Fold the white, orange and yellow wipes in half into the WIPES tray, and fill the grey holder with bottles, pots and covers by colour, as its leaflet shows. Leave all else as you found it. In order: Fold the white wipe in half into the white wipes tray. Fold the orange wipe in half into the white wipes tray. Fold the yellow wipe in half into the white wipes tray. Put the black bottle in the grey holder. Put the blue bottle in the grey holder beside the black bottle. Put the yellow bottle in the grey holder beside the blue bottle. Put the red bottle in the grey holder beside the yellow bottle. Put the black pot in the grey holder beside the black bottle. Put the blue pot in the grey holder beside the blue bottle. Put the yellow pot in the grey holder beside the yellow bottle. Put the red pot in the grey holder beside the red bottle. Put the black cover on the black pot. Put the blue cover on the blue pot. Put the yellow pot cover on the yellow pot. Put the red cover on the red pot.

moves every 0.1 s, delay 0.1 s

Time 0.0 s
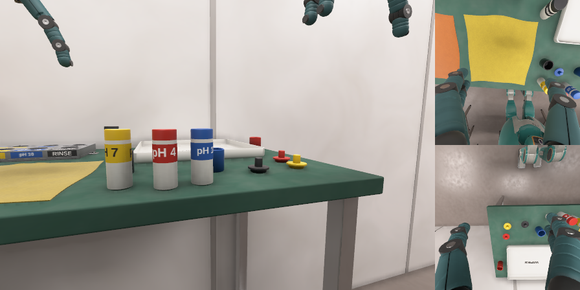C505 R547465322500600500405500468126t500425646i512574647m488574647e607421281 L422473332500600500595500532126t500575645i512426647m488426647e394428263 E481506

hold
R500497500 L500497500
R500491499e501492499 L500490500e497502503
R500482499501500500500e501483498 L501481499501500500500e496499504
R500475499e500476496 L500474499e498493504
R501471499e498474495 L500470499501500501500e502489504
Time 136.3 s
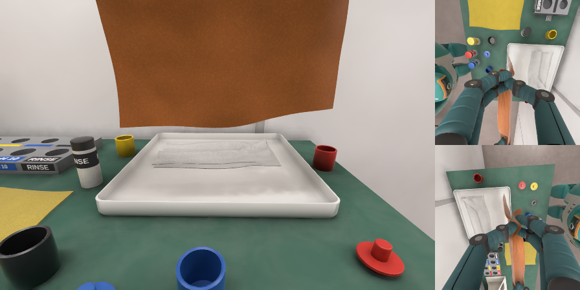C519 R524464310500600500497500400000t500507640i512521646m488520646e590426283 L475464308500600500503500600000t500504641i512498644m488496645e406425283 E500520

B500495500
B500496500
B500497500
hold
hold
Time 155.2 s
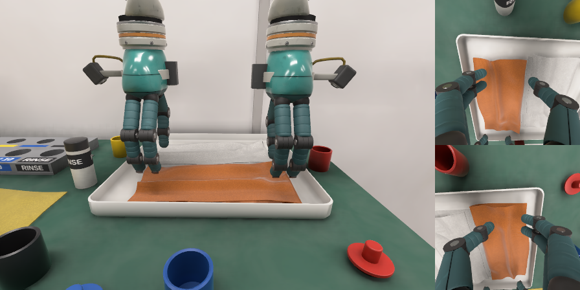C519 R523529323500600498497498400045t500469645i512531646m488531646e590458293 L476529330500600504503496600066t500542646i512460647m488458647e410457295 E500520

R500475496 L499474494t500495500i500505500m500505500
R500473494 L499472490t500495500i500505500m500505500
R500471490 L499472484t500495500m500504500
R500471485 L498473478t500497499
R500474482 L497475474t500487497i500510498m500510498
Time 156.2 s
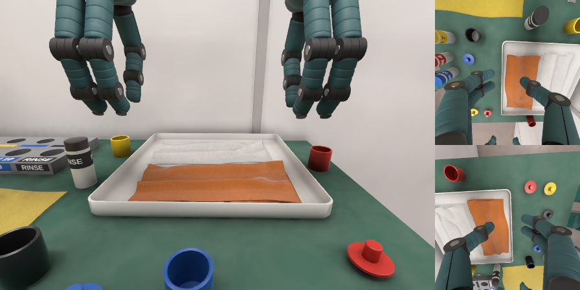C519 R523506308500600498497498400045t500469645i512531646m488531646e594445289 L474506309500600504503496600043t500530645i512470646m488470646e402443288 E500520

R500496477 L499496475497500500500t500501500
R500499479500500500500 L499498477497500500500
R501499482e503493496 L499500481497500500500
R501500489e500496498 L500500489
R500500496e500497499 L500500496
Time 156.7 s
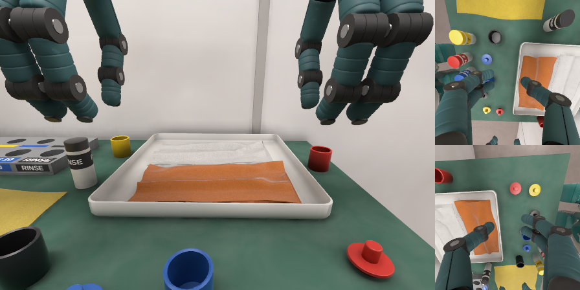C519 R523505296500600499497499400045t500469645i512531646m488531646e597443286 L474504297500600500503500600044t500532646i512470646m488470646e400441286 E500520

hold
hold
hold
B500502500
B499505500
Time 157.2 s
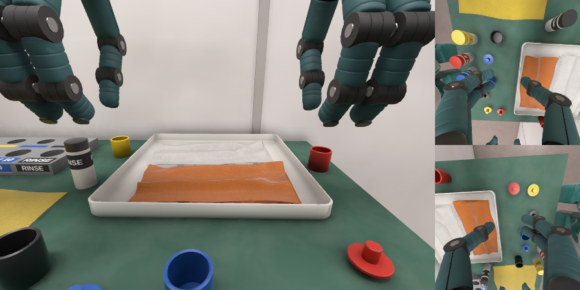C519 R523505296500600499497499400045t500469645i512531646m488531646e597442286 L474505297500600499503501600044t500532646i512470646m488470646e399441286 E500520

B498508500
B496512500
B496516500
B495519499
B494522499
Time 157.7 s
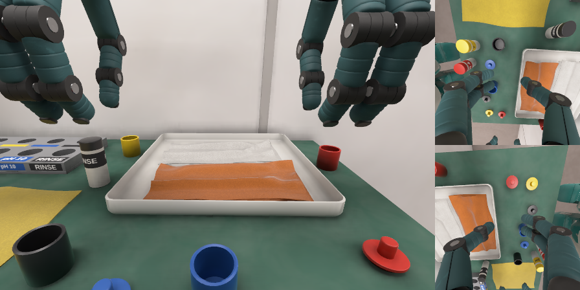C519 R523505296500600499497499400045t500469645i512531646m488531646e598442286 L474504297500600499503501600044t500532646i512470646m488470646e400441286 E500520

B493525500
B493527500
B493530500
B492532499
B491534499
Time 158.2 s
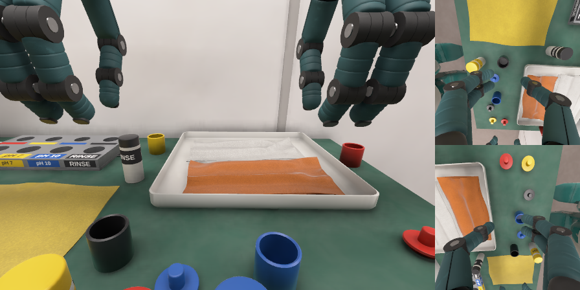C519 R523505296500600499497499400045t500469645i512531646m488531646e598442287 L474505297500600499503501600044t500532646i512470646m488470646e401441286 E500520

B490536499
B490537500
B490538500
B490539499
B490540499
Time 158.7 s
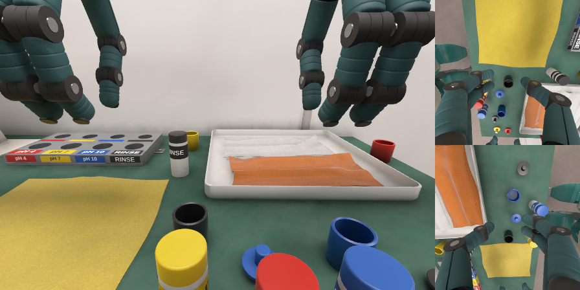C519 R523505296500600499497499400045t500469645i512531646m488531646e599442287 L474505297500600499503501600044t500532646i512470646m488470646e402441287 E500520

B490540499
B490539500
B490538500
B490538499
B490537499
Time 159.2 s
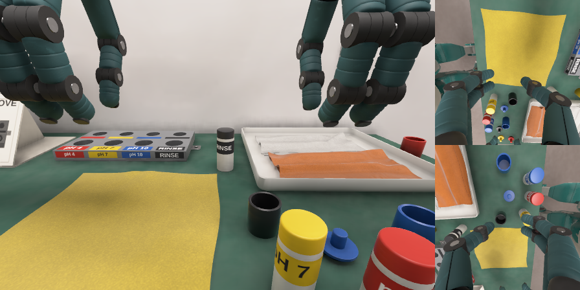C519 R523505296500600499497499400045t500469645i512531646m488531646e599442287 L474505297500600499503501600044t500532646i512470646m488470646e402441287 E500520

B491535499
B492533500
B492531500
B492529500
B493527499
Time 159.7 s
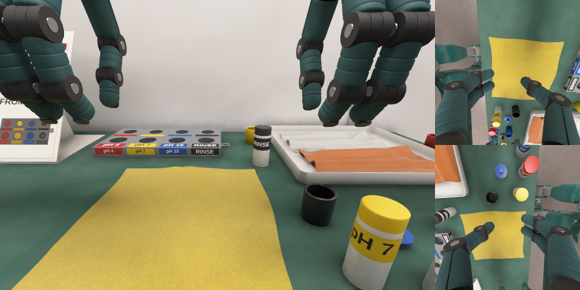C519 R523505296500600499497499400045t500469645i512531646m488531646e598442286 L474505297500600499503501600044t500532646i512470646m488470646e401441286 E500520

B494524499
B495520500
B496517500
B496514500
B497511500
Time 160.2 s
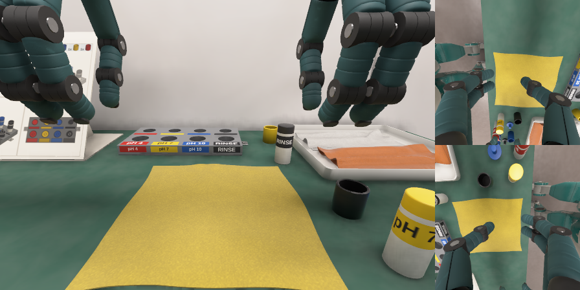C519 R523505296500600499497499400045t500469645i512531646m488531646e598442286 L474505297500600499503501600044t500532646i512470646m488470646e400441286 E500520

B498507500
B499504500
hold
hold
hold
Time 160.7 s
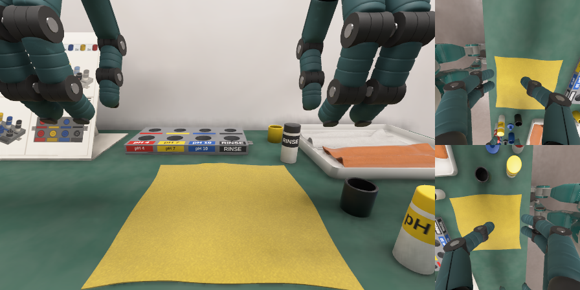C519 R523505296500600499497499400045t500469645i512531646m488531646e597442286 L474505297500600499503501600044t500532646i512470646m488470646e399441286 E500520

hold
R501508500 L501508500
R501516499 L501516500
R502522498 L502523499
R502525498 L503525499
R502528498 L503529499
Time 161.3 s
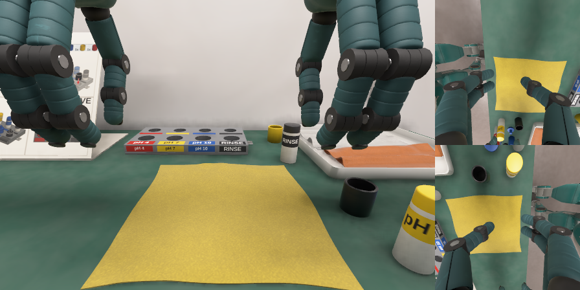C519 R523510296500600499497499400045t500469645i512531646m488531646e597445287 L474510297500600499503501600044t500532646i512470646m488470646e400444287 E500520

R503530498 L503531499
R503531498 L503531499
R502531498 L502531499500501500500
R502529498 L502530499e505514505
R503526498 L502528499
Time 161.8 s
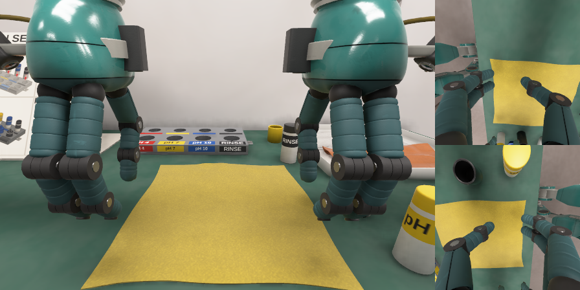C519 R525527295500600498497498400045t500469645i512531646m488531646e598454289 L476527296500600499503501600044t500532646i512469646m488470646e402453291 E500520

R502523499 L503523500
R502520499e499508502 L502519500
R501513500 L501513500
R500507500 L500509499
R500505500 L500505500
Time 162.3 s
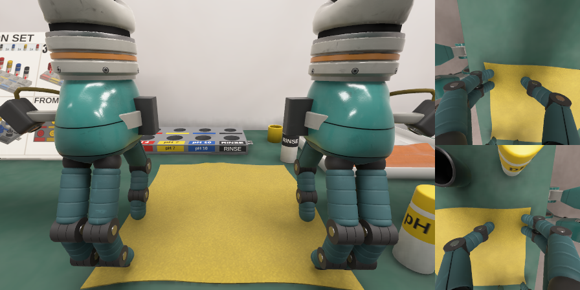C519 R526538294500600498497498400045t500469645i512531646m488531646e597459290 L477539296500600499503501600044t500532646i512469646m488470646e405459293 E500520

R500506500 L500506500
R500506500 L500506500
R500506500 L500506500
R500504500
Rt500499500i500499500m500499500
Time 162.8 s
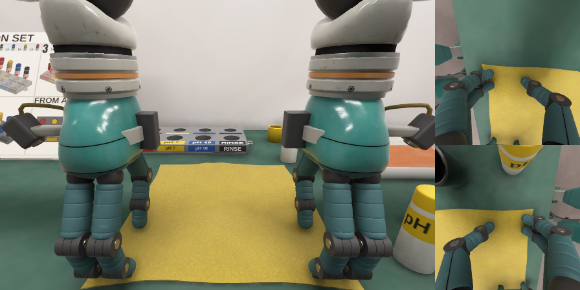C519 R526540294500600499497499400045t500469645i512531646m488531646e597461290 L477541296500600499503501600045t500532646i512469646m488470646e405461293 E500520

hold
Rt500499501 Li500500501
R500503500t500503501i500496501m500496501 Lt500496500i500503501m500503501
Rt500504500 Lt500495500i500504500m500504500
Rt500505500i500495500m500495500 Li500505500m500504500
Ri500494500m500494500 L500503501500500500500t500495500i500505500m500505500
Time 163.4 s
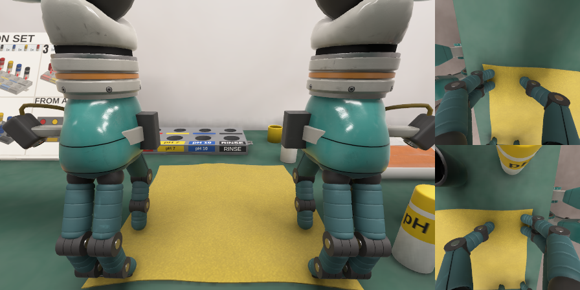C519 R526540294500600499497499400044t500469646i512530647m488530647e597461290 L477541296500600499503501600041t500529646i512471646m488471646e405461294 E500520

Rt500501500 Lt500495500
Ri500494500m500494500 Lt500494500i500505500
Ri500493499m500499499 Lt500494500i500505500m500505500
Lt500493500i500506500m500505500
Ri500493499 Lt500493499m500505500
Rt500501500i500498500 Lt500492499i500501499m500506500
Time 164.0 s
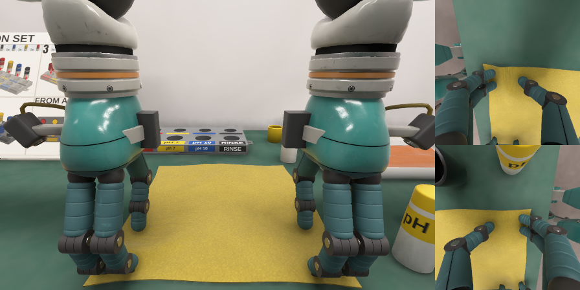C519 R526540294500600499497499400041t500469646i512526647m488528647e597461290 L477541296500600499503501600036t500526646i512472647m488475647e405461294 E500520

Rt500513497i500489497m500491498 Lt500493499m500506500
Rt500525492i500480494m500481495 Lt500494500m500506500
Rt500533486i500473490m500475492 Lt500494500m500501500
Rt500526488i500477492m500479493 Lt500494499
Rt500516493i500484494m500484495 Lt500493499
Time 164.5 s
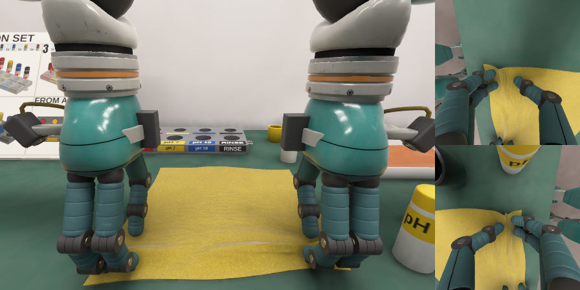C519 R526541294500600499497499400002t500491639i512509642m488512642e597461290 L477541296500600499504501600026t500519646i512473646m488476647e405461294 E500520

Lt500494499
Rt500515493i500484493m500485494 Lt500495500
Rt500516492i500483493m500484493 Lt500495500m500501500
Rt500517492i500482493m500483493 Lt500495500
Rt500517491i500482492 Lt500494500
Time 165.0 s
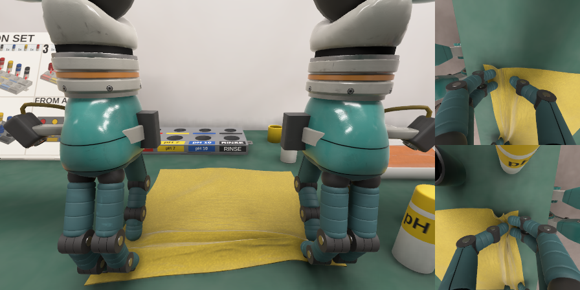C519 R525541294500600498497498400000t500493640i512508643m488510643e597461290 L477541296500600499503501600020t500512646i512473646m488476647e405461294 E500520

Rt500518490i500481491m500482492 Lt500493499
Ri500480491 Lt500493499
Lt500496498
Rt500519490 Lt500485493i500510498m500511497
Lt500475485i500519495m500520493
Rt500519489i500480490m500481491 Lt500471480i500524492m500525490
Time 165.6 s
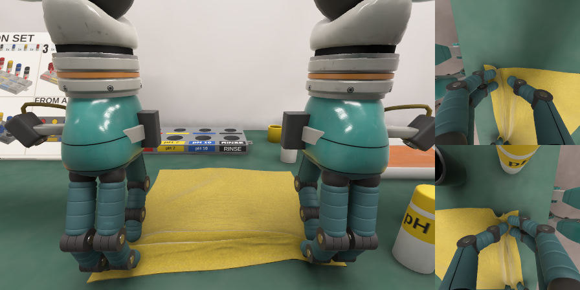C519 R525540294500600498497498400000t500493640i512508644m488509644e597461290 L477541296500600499503501600011t500505645i512475646m488478646e405461294 E500520

Rt500519489 Lt500479485i500520493m500520492
hold
hold
Lm500520492
Lt500479485
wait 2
R501497502 L500495501
R501490502 L500489502
R500485503t500520489 L500483502t500480486i500516494m500520492
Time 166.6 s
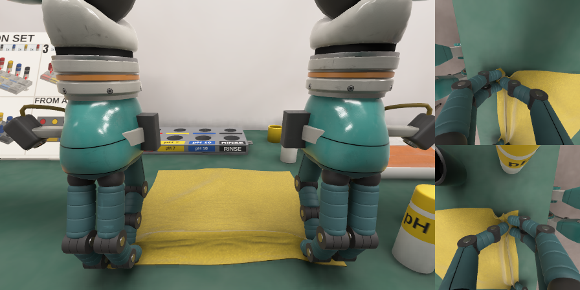C519 R526540294500600498497498400000t500493641i512508645m488509644e597461290 L477541296500600499503501600000t500495640i512485644m488485644e405461294 E500520

R500482503i500480490 L499481502
R500479504t500520488m500481491 L499480503e498485497
R499478504i500479489 L500479504i500516493m500521491e499484497
R499478506t500521488 L500478506t500480485
R500478509i500479489m500480490 L500478508
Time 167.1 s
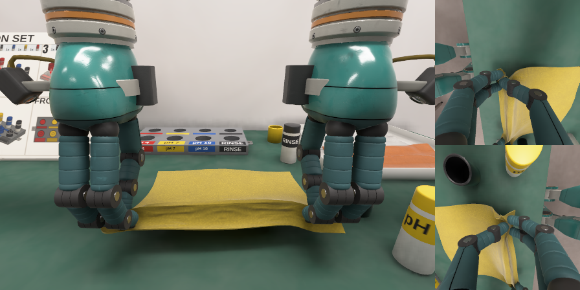C519 R525530296500600499497499400000t500493641i512507645m488509645e598455289 L477531297500600499503501600000t500495641i512485644m488485645e404455292 E500520

R499476512 L499476512
R499475514i500478489 L499475515
R499475516t500521487 L499476516
R499475517 L499475517
R499474516 L499474517
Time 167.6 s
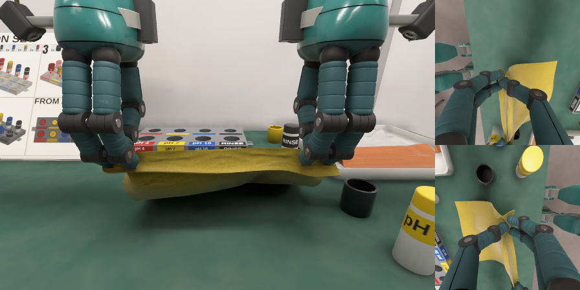C519 R525517302500600499497499400000t500493642i512507645m488509645e598449288 L477518304500600499503501600000t500495641i512485644m488485645e403449291 E500520

R499473514t500522487 L499473515
R499472510 L499473511
R499472505m500479490 L499472507
R499471503e498484496 L500471504
R499471502i500478488 L500471502
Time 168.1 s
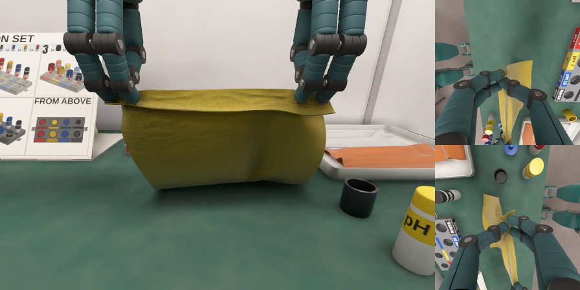C519 R524502308500600499497499400000t500493642i512507645m488509645e596443287 L476503311500600499503501600000t500495641i512485644m488485645e404443289 E500520

R500471501 L499471502
R500472501 L499472501
R500472502 L500472501e502485496
R499472501 L500472501501499500500
R499473501501500500500 L499473501
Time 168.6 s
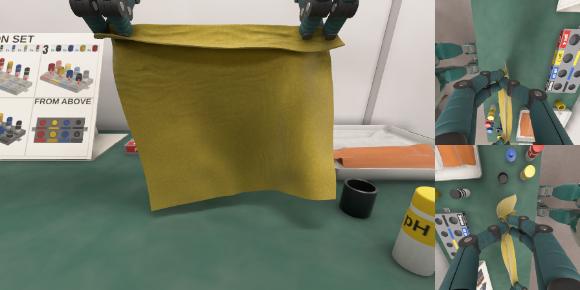C519 R524487309500600499497499400000t500493642i512506645m488508645e594436285 L476488311500600499504501600000t500495641i512485644m488485645e405436287 E500520

R500474501 L500475501
R500475501 L500476501
R500476500 L500476501
R500478500 L500478501
R499480500 L500480500
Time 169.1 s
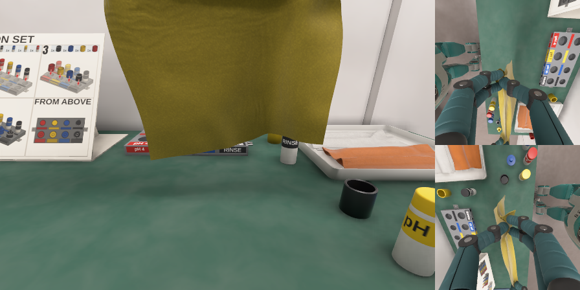C519 R524473310500600500497500400000t500493642i512506645m488508645e592430283 L476474312500600499503501600000t500495641i512485644m488485645e407430285 E500520

R500482500 L500482500
R500485500 L499484500
R500491500 L500491500
L500497500501500500500
hold
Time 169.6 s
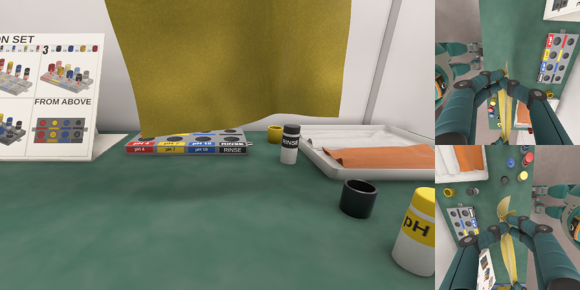C519 R524464310500600500497500400000t500493642i512506645m488508645e590427283 L476465312500600499503501600000t500495641i512485644m488485645e409427284 E500520

hold
hold
hold
hold
hold
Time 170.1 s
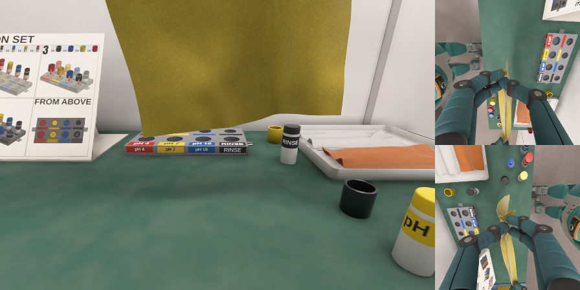C519 R524464310500600500497500400000t500493642i512506645m488508645e590427283 L476465312500600500503500600000t500495641i512485644m488485645e409427284 E500520

hold
hold
hold
hold
hold
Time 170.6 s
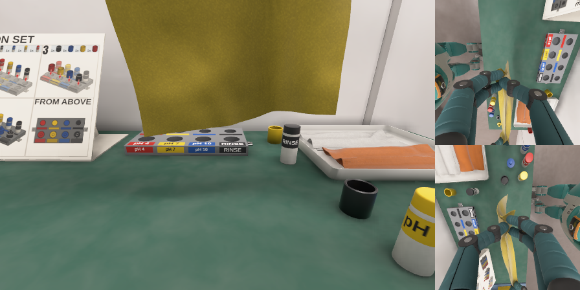C519 R524464310500600500497500400000t500493642i512506645m488508645e590427283 L476465312500600500503500600000t500495641i512485644m488485645e409427284 E500520

hold
hold
hold
hold
hold
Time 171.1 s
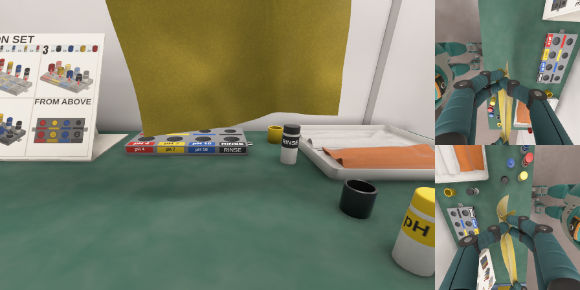C519 R524464310500600500497500400000t500493642i512506645m488508645e590427283 L476465312500600500503500600000t500495641i512485644m488485645e409427284 E500520

hold
hold
hold
hold
hold
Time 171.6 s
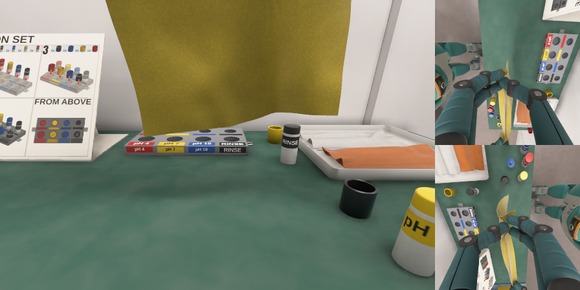C519 R524464310500600500497500400000t500493642i512506645m488508645e590427283 L476465312500600500503500600000t500495641i512485644m488485645e409427284 E500520

hold
B501497500
B502494500
B503490500
B503486500
